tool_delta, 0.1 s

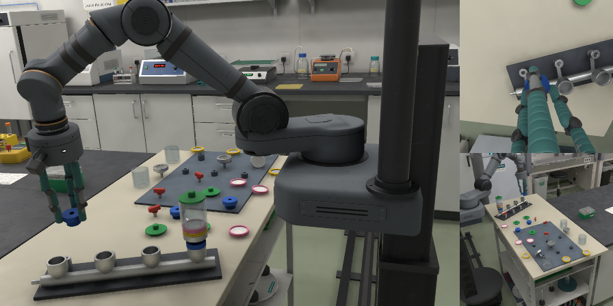R -375 411 899, -2 99 13, 81 -6 58, 41. Base. Camera 564, -2 31 95, 100 6 0

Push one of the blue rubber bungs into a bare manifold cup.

R473465494499502499493
